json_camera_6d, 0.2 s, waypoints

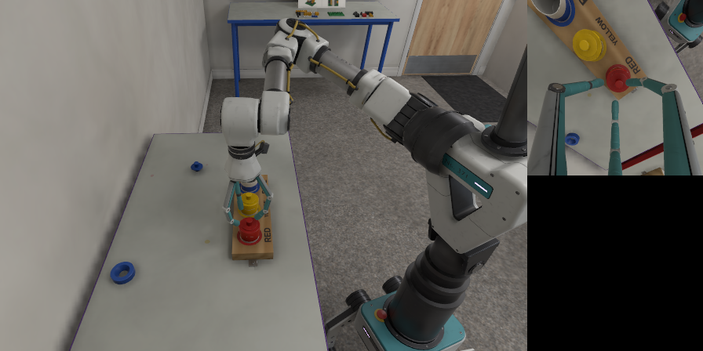R -49 103 857, 0 76 65, 38 60 -71, 49, tips 0 -31 200, 27 15 199, -26 15 199. Base. Camera 745, 0 -76 -65
{"arm": {"position": [-0.049, 0.103, 0.857], "rotation": [0.925, -0.243, 0.291, 0.379, 0.598, -0.706], "gripper": 0.049, "thumb": [0.000, -0.031, 0.200], "index": [0.027, 0.015, 0.199], "middle": [-0.026, 0.015, 0.199]}, "base": [0.000, 0.000, 0.000]}

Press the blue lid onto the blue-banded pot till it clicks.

{"arm": {"position": [-0.103, 0.095, 0.856], "rotation": [0.935, -0.229, 0.272, 0.356, 0.605, -0.713], "gripper": 0.069, "thumb": [0.000, -0.041, 0.199], "index": [0.036, 0.020, 0.199], "middle": [-0.035, 0.021, 0.199]}, "base": [0.000, 0.000, 0.000]}
